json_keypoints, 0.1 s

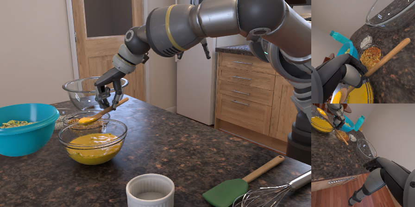R 478 51 204, 0 0 -100, 100 0 0, 81, tips 13 -10 103, 18 89 104, 3 90 105, -11 90 102, -24 88 86. L 710 321 102, -4 16 -99, -99 10 6, 5, tips 12 -29 104, 20 -46 105, 5 -46 105, -8 -33 50, -17 -32 46. Camera 479 1073 355, 13 -94 -30, -99 -13 -2
{"right": {"points": [477.9, 51.3, 324.1, 427.5, 51.3, 204.1, 528.1, 51.3, 204.1], "thumb": [12.5, -10.3, 103.3], "index": [17.8, 89.0, 104.3], "middle": [3.3, 89.6, 105.3], "ring": [-10.6, 89.9, 102.2], "little": [-23.7, 87.8, 85.8]}, "left": {"points": [715.0, 301.6, 220.6, 697.6, 321.9, 103.0, 722.1, 319.4, 101.5], "thumb": [12.4, -28.8, 103.8], "index": [19.9, -45.9, 105.5], "middle": [5.3, -46.4, 105.4], "ring": [-7.9, -33.3, 50.1], "little": [-16.9, -31.9, 45.9]}}

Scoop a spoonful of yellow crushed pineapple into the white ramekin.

{"right": {"points": [477.7, 51.6, 324.1, 427.4, 51.5, 204.1, 528.0, 51.5, 204.1]}, "left": {"points": [713.8, 303.0, 221.2, 698.6, 323.1, 103.4, 718.5, 321.2, 102.2], "thumb": [19.3, -69.7, 77.0], "index": [15.2, -24.3, 93.9], "middle": [3.3, -24.9, 91.6], "ring": [-8.1, -33.6, 49.7], "little": [-16.3, -31.8, 46.0]}}
